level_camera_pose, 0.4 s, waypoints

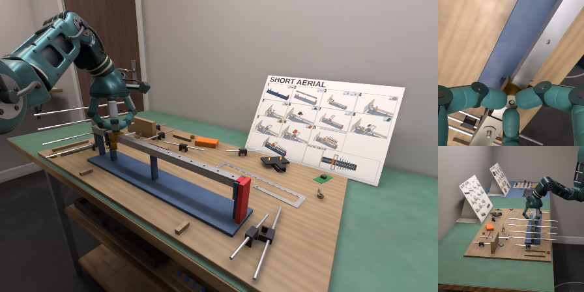R -271 197 556, 1 100 0, -56 0 -83, 12, tips 0 -14 136, 12 7 136, -12 7 135. Base. Camera 315, 2 38 93, 100 -5 0
R432549389501600500444500417012t500500500i500500500m500500500 B500500500

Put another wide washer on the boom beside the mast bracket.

R432550389501600500444500417000t500502498i496498497m504498497
